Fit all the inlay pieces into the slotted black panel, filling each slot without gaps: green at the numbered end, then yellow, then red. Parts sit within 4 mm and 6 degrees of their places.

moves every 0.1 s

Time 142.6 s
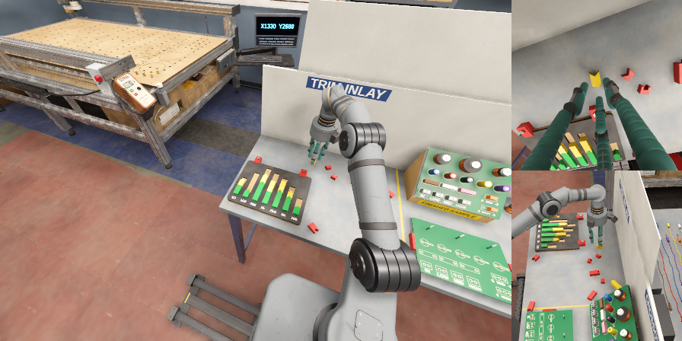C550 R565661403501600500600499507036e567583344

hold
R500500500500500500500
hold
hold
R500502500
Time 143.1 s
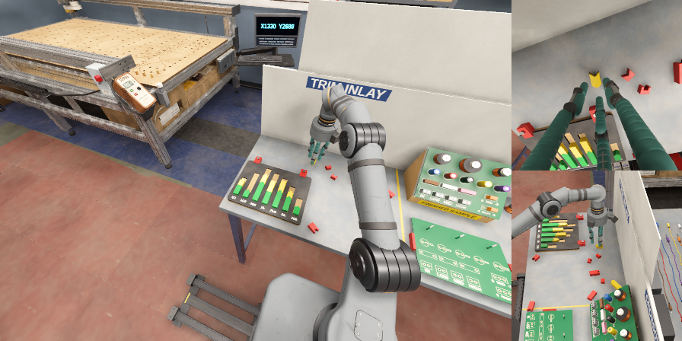C550 R565661403501600500600499507036e567583344

R500504500501501500500
R500507501
R501510500
R500511500
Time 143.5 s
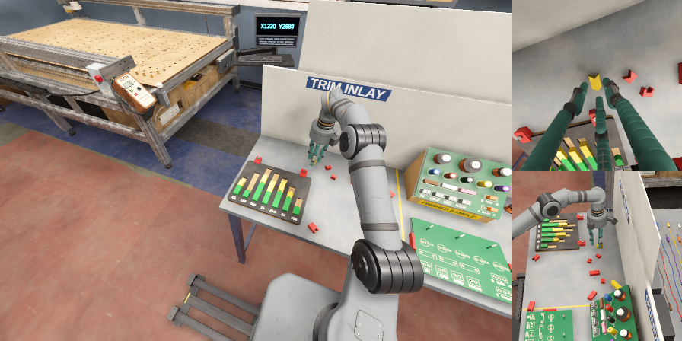C550 R565665403501600501600499506036e567584344

R500509500
R500505501
R500503500
hold
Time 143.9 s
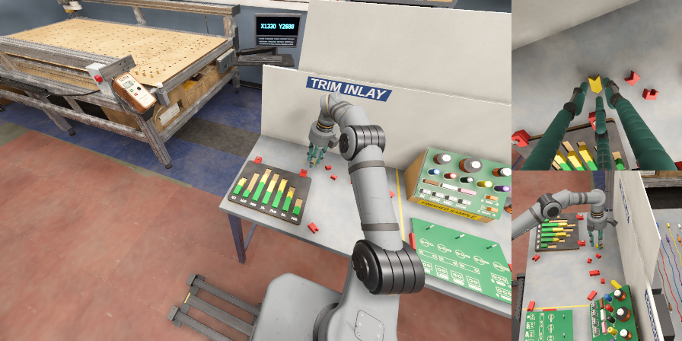C550 R565667403501600501600499506036e567585344

hold
hold
R500500500500500500488
hold
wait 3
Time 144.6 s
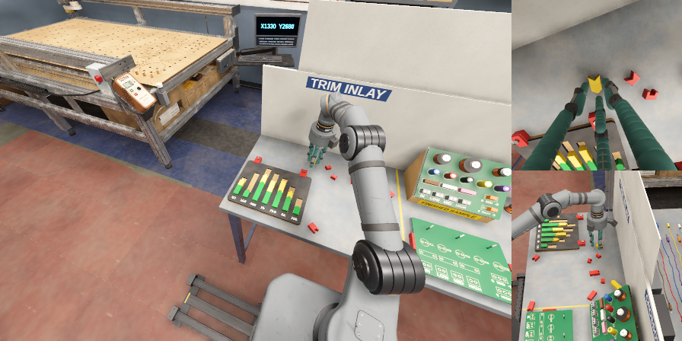C550 R565667403501600501600499506030e568585344

hold
hold
hold
R500498500
R500496500
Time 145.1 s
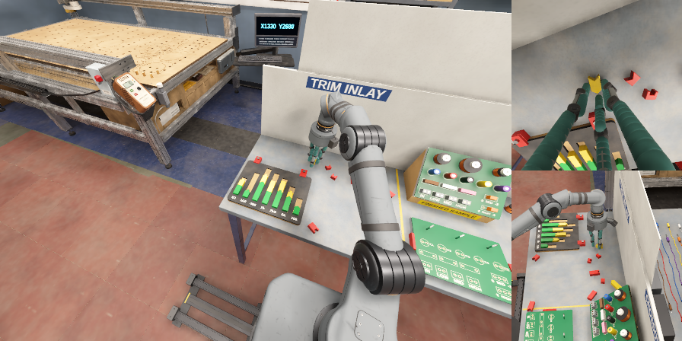C550 R565667403501600501600499506027e568585344

R500491500
R500485500
R500484500
R500489500
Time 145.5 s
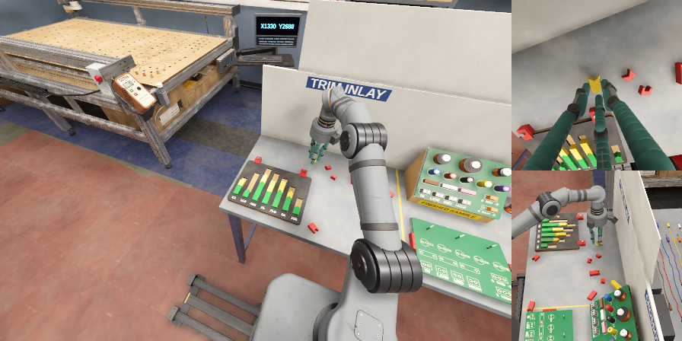C550 R565661403501600501600499506027e567583344

R500495500
hold
R500500500
hold
hold
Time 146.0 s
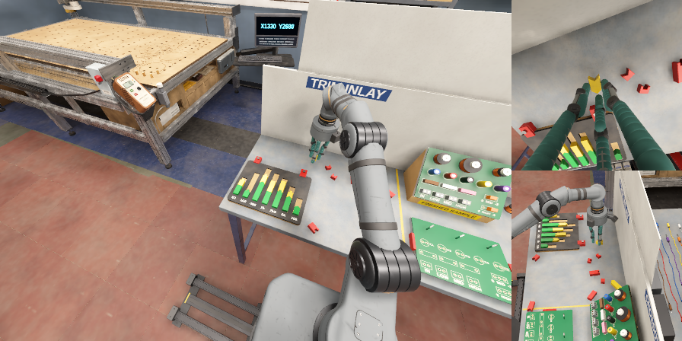C550 R565660403501600501600499506027e567582344

R499498497500496500500
R498495493500490500500
R497493484500477500500e505488486
R494492475499464500500
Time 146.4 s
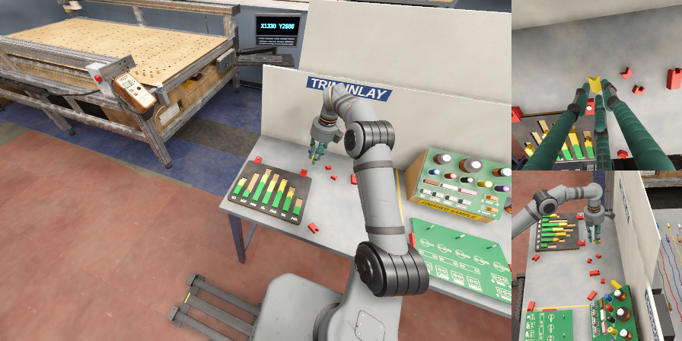C550 R564658398501600501595499532027e568579340

R493494469500456500500
R491497468500452500500
R491499468499450500500
R491500469499449500500
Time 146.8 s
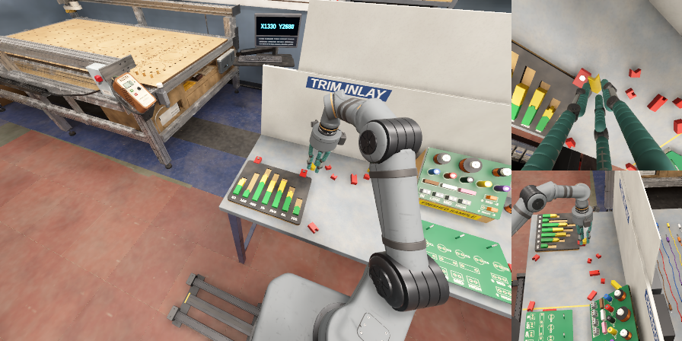C550 R560657384500600501549498587027e569569328

R490500471499449500500
R489500471499449500500
R488500472499449500500
R488500473499449500500
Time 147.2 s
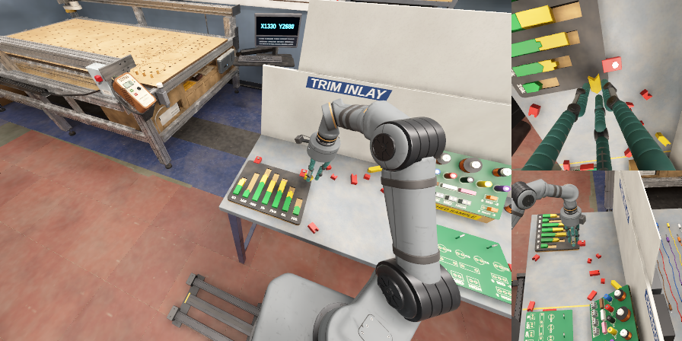C550 R556657372500600501472499596027e569562318

R486500473499450500500
R484500473499450500500e497493482
R483500473499449500500
R483500473499450500500
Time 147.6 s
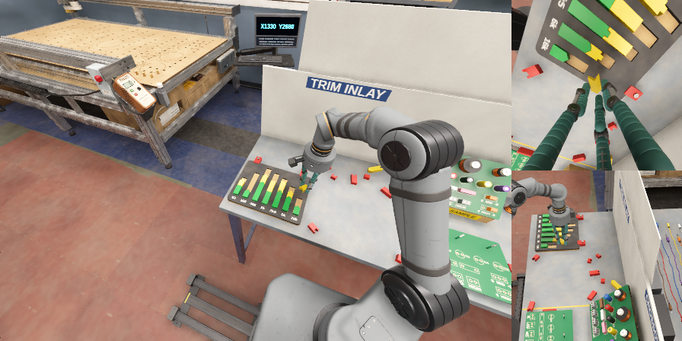C550 R549657360500600501413499549027e567558310

R483500474499453500500
R484500476499458500500
R487502482499467500500
R491504487499478500500
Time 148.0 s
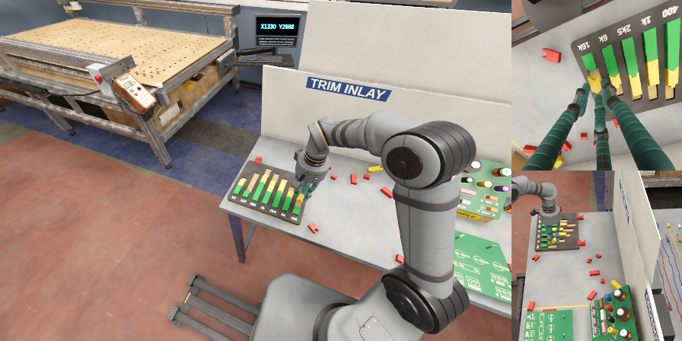C550 R542658351500600500400500494027e565555304

R495506493500488501500
R498506497499496501500
R500504499499499500500
R500503501
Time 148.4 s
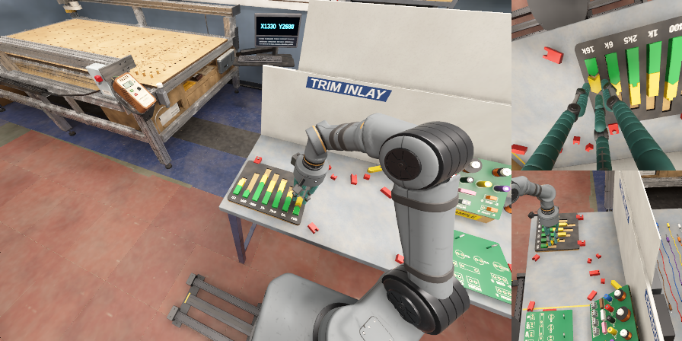C550 R541660349499600500401499486027e564555303

hold
hold
hold
R500500500500499500500
R500501500500498501500
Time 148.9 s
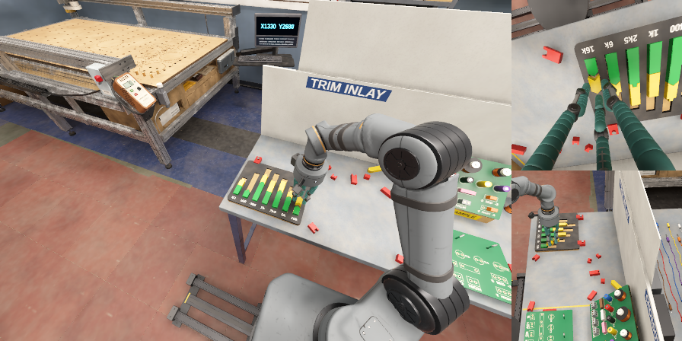C550 R541660349499600500401499485027e564555304

R500503500
R501506500499499500500
R500508500
R499508501
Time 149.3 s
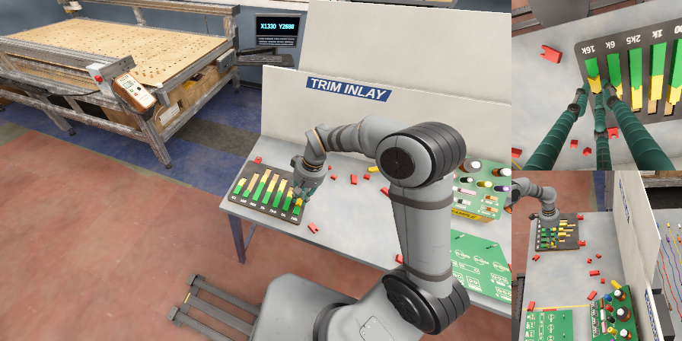C550 R541663349499600499401499484027e564556305

R500508500
R500507499
R500504499
R500502499
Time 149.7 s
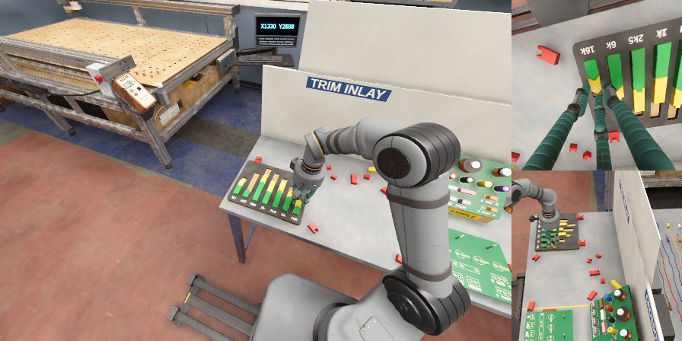C550 R541665349499600499401499484027e563558306

hold
R499501499
hold
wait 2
R500501500500500500505
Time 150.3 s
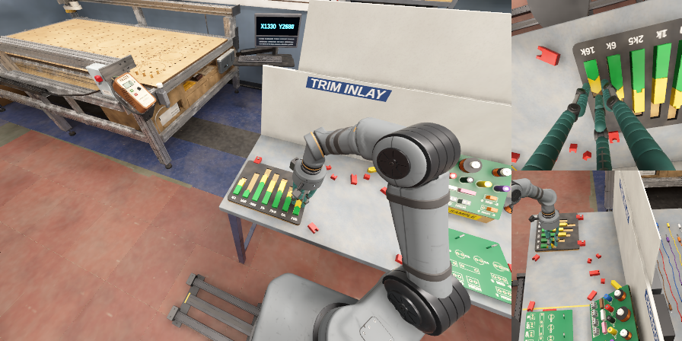C550 R541665349499600499401499484027e563557306

hold
R500500500
hold
R500500500
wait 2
